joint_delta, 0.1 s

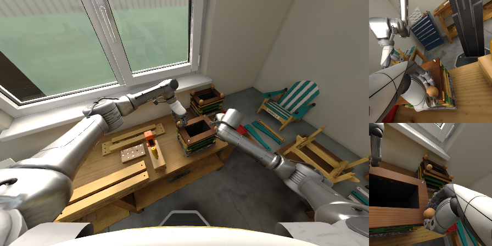R joints 26 38 -43 115 14 -84 61, 613 -202 189, 1 1 -100, 100 -8 0, 26, tips 15 30 134, 25 71 135, 7 72 136, -11 66 131. L joints 66 24 -61 63 105 -83 -87, 652 33 191, 0 -1 -100, 66 75 0, 26, tips 15 -29 134, 26 -70 135, 7 -72 135, -11 -66 132. Torso joints 851. Base. Head 0 49. Camera 135 -1 787, 66 0 -75, 0 -100 0

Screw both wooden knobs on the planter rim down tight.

R505539495506563576410501t500501500i500500500m500500500r500502500 L480534500569481573622500t500499500i500499500m500499500r500499500 B500500500 E499500
